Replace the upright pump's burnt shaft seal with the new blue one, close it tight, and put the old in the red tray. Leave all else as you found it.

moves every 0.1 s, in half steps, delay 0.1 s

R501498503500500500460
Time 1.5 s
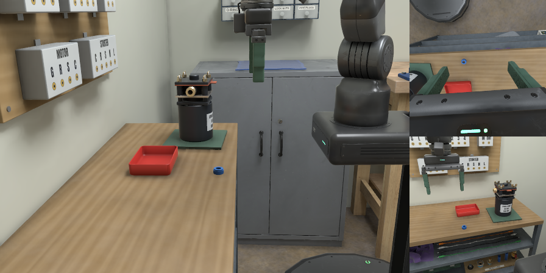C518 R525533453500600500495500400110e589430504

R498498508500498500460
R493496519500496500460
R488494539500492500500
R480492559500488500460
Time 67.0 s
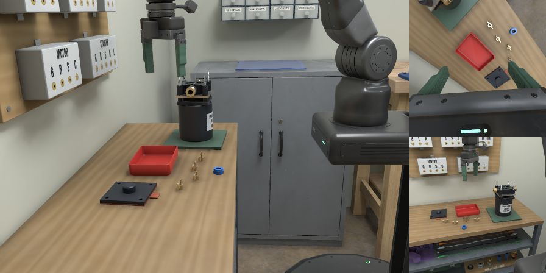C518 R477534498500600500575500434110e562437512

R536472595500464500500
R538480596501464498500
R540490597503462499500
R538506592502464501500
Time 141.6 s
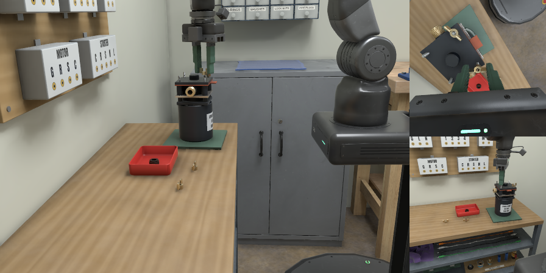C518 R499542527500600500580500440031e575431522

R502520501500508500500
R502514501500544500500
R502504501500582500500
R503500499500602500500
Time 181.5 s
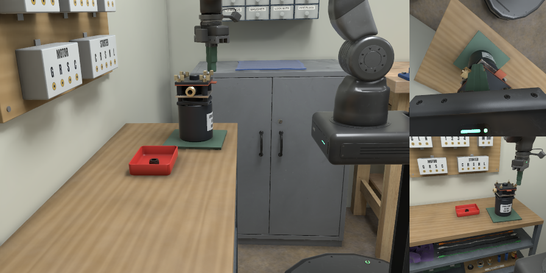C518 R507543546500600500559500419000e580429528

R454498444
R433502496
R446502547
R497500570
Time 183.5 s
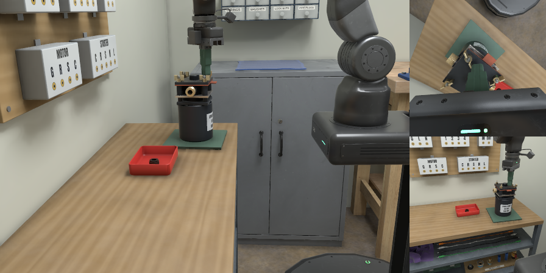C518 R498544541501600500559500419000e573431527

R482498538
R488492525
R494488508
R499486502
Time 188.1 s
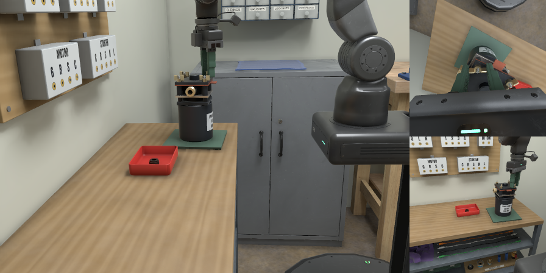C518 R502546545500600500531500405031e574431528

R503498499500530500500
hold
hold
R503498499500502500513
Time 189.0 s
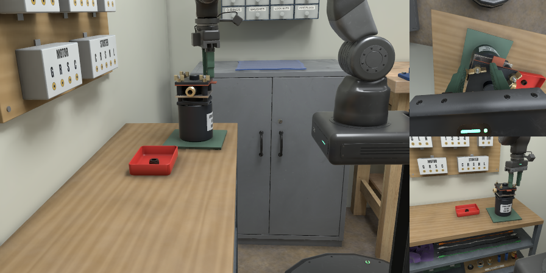C518 R502546545500600500519500402044e574431528

R500476500
R497478496500496500500
R495486493500490500500
R489492490500482500500
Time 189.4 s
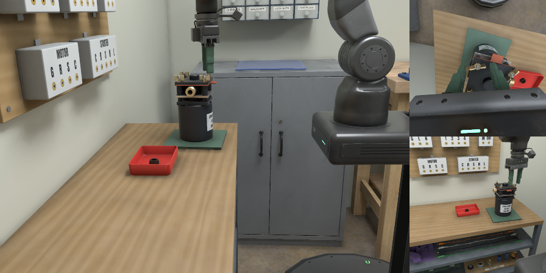C518 R502542544500600500521500402044e576430528

R484496488500474500500
R479498483500470500500
R476498481500466500500
R474498481500464500500
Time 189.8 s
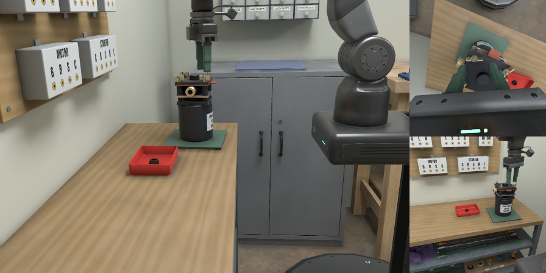C518 R497541541500600500540500408044e573431527

R474500481500462500500
R475498479499462502500
R474498481499464502500
R474498481500464500500
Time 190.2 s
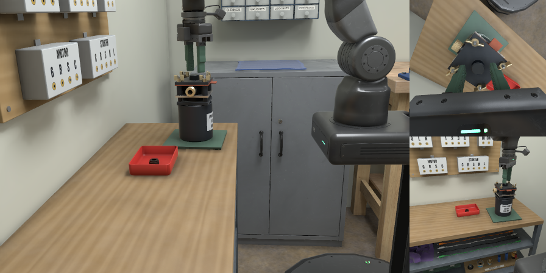C518 R491541537500600500564500423044e568433525

R474498481500464500500
R475498479500464500500
R476498481500464500500
R479498483500468500500
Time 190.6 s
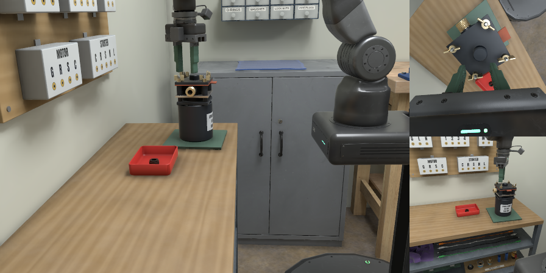C518 R485541532500600500584500446044e564435523

R482500487500474500500
R489504490499482502500
R494510495499490502500
R499520497500496500500
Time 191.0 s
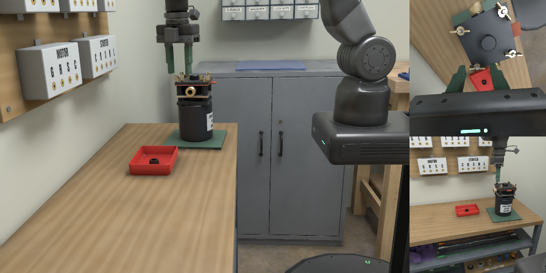C518 R482542530500600500591500458044e561436522

R500526500500498500500
R502516501
hold
hold
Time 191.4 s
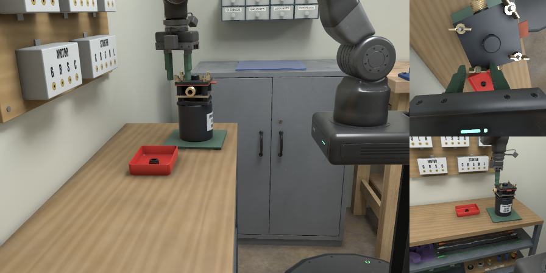C518 R481546530500600500591500459044e559437522

R503500499500500500460
R503500499500500500460
R502498501500500500460
R502498501500500500465
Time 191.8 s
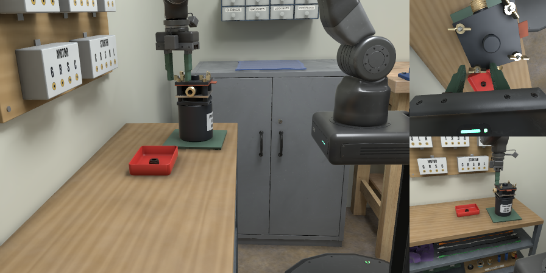C518 R481546530500600500591500459031e559437522

hold
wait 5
R504498502500536500500
R504498502500572500500
R504498502500588500500
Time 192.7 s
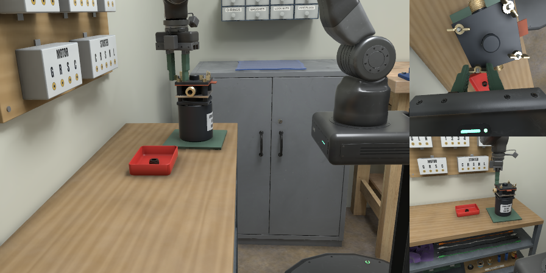C518 R481546530500600500583500444031e559437522

R504498500500586500500
R504498500500574500500
R503498499500558500500
R503498499500550500500
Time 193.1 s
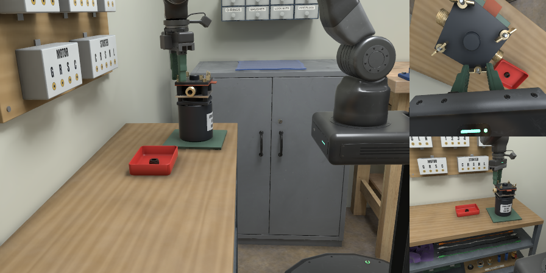C518 R482546530500600500540500408031e559437522

R503498499500546500500
R503498499500530500500
hold
hold
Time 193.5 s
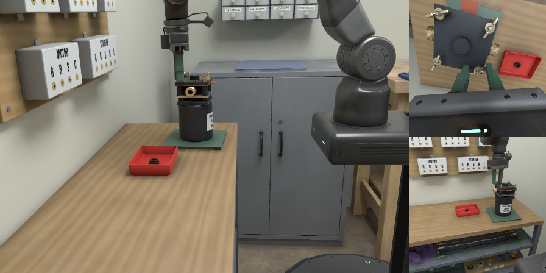C518 R482546530500600500516500401031e559437522

R501498498499502502513
hold
hold
hold
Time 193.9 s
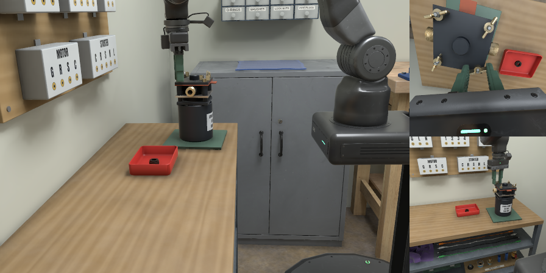C518 R482546530500600500515500401031e559437522

hold
R504498502
R504496502
R502486501
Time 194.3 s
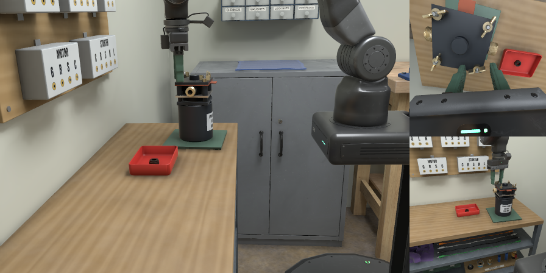C518 R482546530500600500515500401044e560437522

R502476501
R504476500500496500500
R509484500500490500500
R514494498500480500500
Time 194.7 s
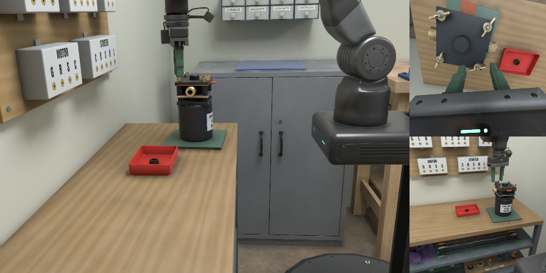C518 R482542530500600500517500401044e562436522

R517498497500474500500
R521498497500468500500
R526496497500464500500
R527496495500462500500
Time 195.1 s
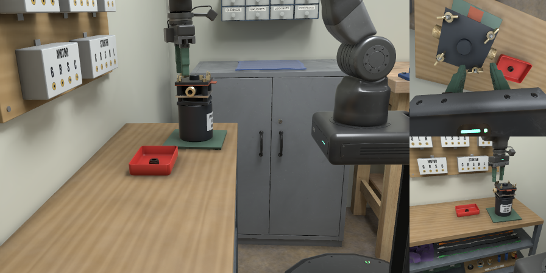C518 R486541529500600500537500407044e565434522

R525498494500462500500
R524498496500462500500
R526498497500462500500
R526498497500462500500
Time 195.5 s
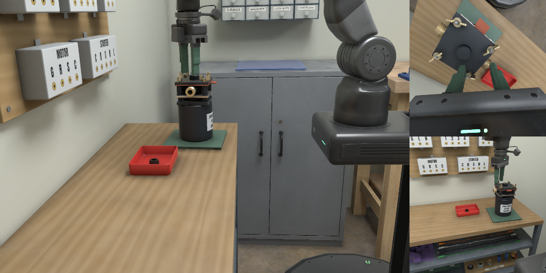C518 R491541528500600500562500422044e569433522

R526498497500464500500
R524498496500464500500
R524498496500464500500
R521498497500466500500
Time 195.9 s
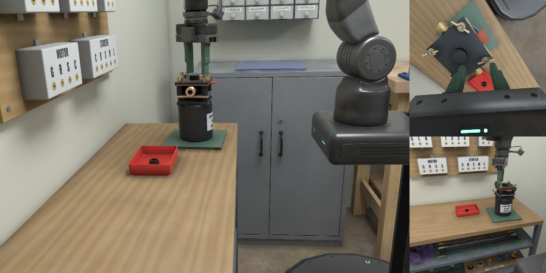C518 R496541527500600500583500444044e573431522

R519500498500472500500
R514504498500480500500
R510510498500488500500
R506520501500494500500
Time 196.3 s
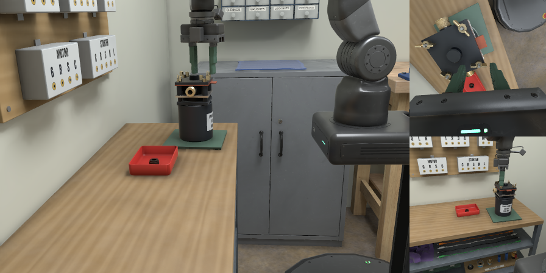C518 R499542527500600500591500459044e575431522

R504526502
R500518500
hold
hold
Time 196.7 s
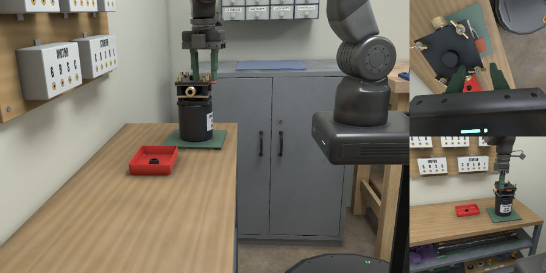C518 R499546527500600500591500459044e573431522

R502498501500500500460
R502498501500500500460
R502498501500500500460
R503498499500500500462
hold
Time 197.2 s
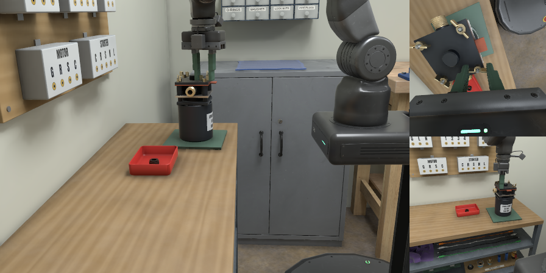C518 R499546527500600500591500459031e573431522

hold
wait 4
R503498499500538500500
R503498499500576500500
R503498499500590500500
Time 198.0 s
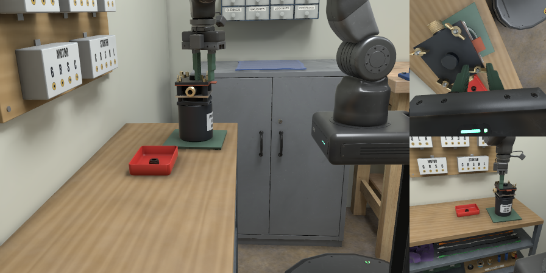C518 R499546527500600500577500436031e573431522

R503498499500588500500
R503498499500574500500
R503498499500558500500
R503498499500550500500
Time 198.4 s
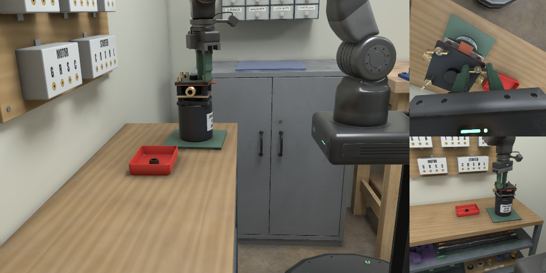C518 R499546527500600500533500406031e573431522

R503498499500544500500
R503498499500528500500
R503498499500512500500
hold
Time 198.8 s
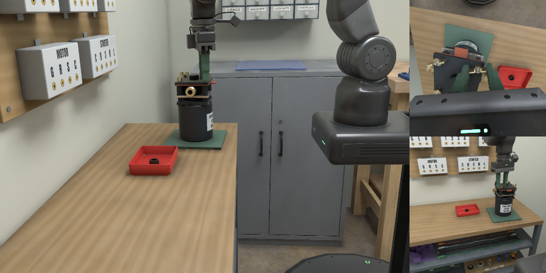C518 R499546527500600500513500401031e573431522

hold
R503498499500502500513
hold
hold
hold
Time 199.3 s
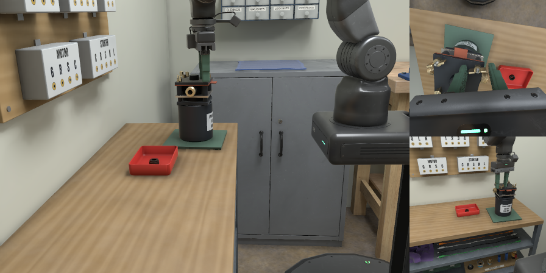C518 R499546527500600500513500401044e573431522

R502492501
R502480501
R501474503500496500500
R497480505500492500500
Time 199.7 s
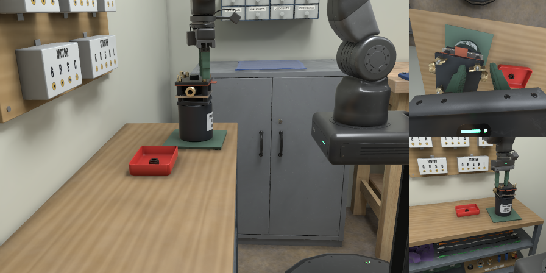C518 R499542527500600500514500401044e575431522

R492490512500486500500
R489496517500476500500
R487498523500470500500
R483500525500466500500
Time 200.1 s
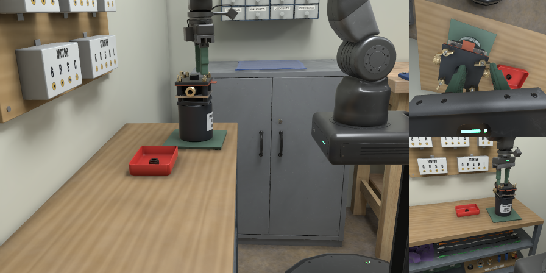C518 R496541531500600500532500405044e573431523

R482500527500462500500
R482498527500462500500
R483498525500462500500
R482498527500462500500
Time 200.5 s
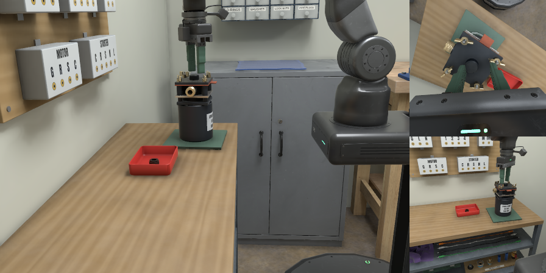C518 R493541536501600500555500416044e570432525

R482498527500462500500
R482498527499462502500
R482498527499462502500
R484498528502462501500
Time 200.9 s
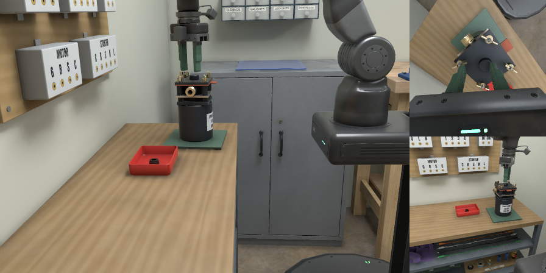C518 R488541542500600499576499436044e566434527

R485498526502464501500
R487498523500468500500
R489502517500476500500
R493506510500484500500
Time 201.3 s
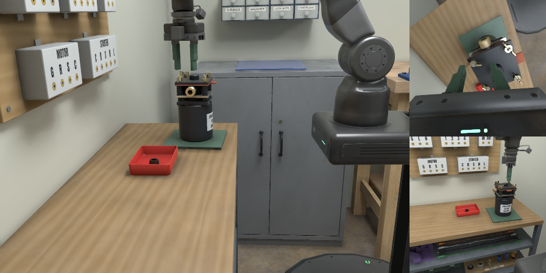C518 R485541547501600500590499457044e563436529

R497514505500490500500
R501524503
R502522501
R503510499
